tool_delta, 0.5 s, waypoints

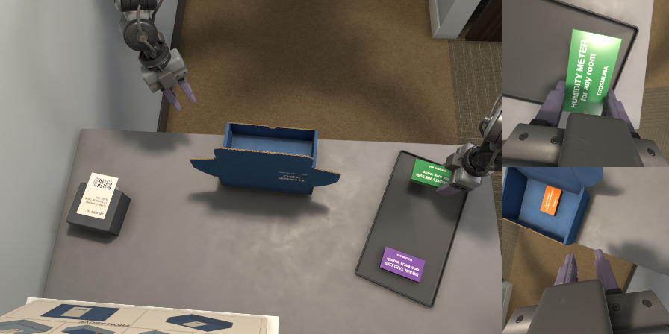R -216 892 503, 29 91 -30, -90 15 -41, 30. L 433 1023 332, -13 99 5, 34 0 94, 57. Base. Camera 1903, -5 94 34, 100 6 0

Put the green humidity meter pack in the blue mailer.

R500500500 L611503483505504448490 B500500500
